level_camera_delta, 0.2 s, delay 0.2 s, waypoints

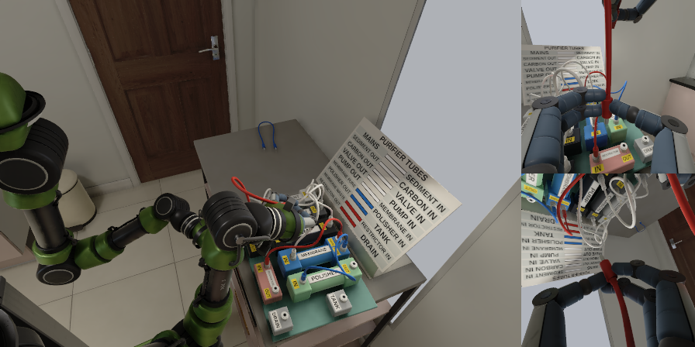R 78 528 438, 29 55 79, -88 -18 44, 0, tips 0 -8 127, 12 13 130, -12 -3 126. L -14 642 438, 100 1 -2, -2 7 -100, 4, tips 0 10 125, 12 -11 130, -12 -12 131. Base. Camera 1757, 1 70 72, 100 -1 0

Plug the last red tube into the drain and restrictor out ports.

R501591442482479520501t500519487i500474482m500492493 L508548481501500500496t500481485i500518488m500520487 B500500500
